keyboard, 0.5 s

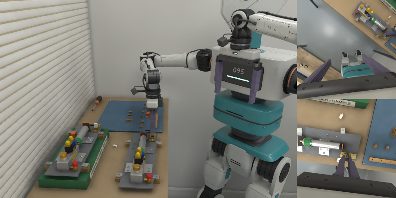R 18 600 1116, 0 100 1, 7 -1 100, 13. L 303 340 891, 0 100 0, -65 0 76, 128. Base. Camera 664, 0 37 93, 100 0 0

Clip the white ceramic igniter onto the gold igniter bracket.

R> a2 f6 s1 x13
